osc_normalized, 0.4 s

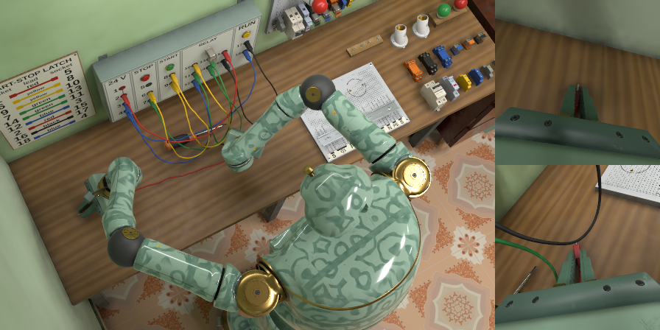R 498 -100 819, 34 -58 -74, -86 -51 1, 11. L 584 439 817, 11 67 -74, 99 -17 0, 11. Base. Camera 17 493 2606, 21 -27 -94, -60 -79 10

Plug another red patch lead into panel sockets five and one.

[-0.089, 0.012, 0.123, 0.000, 0.000, 0.000, 1.00, -0.136, 0.020, 0.146, 0.000, 0.000, 0.000, 1.00, 0.000, 0.000, 0.000]
